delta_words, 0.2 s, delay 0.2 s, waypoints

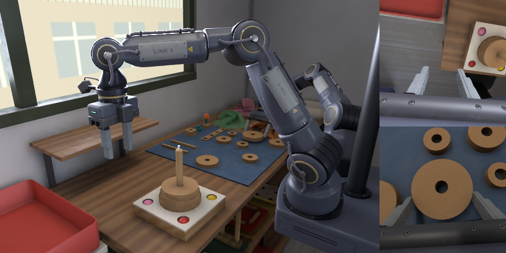R 349 552 1443, -36 82 -44, -77 0 63, 105. L -172 282 633, 1 100 0, 56 0 83, 50. Base. Camera 591, 0 34 94, 100 0 0

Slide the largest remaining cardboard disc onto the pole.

R left 33 up 45 near 58 tipaway 0 close 1 L up 1 tipleft 1 B501501500
